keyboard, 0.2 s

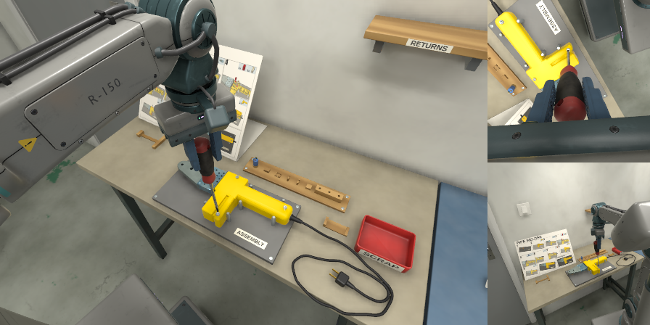R -78 335 317, 0 100 -1, -84 0 -54, 32. Camera 567, -2 74 67, 100 3 0

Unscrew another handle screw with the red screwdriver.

> d2 e26 x9
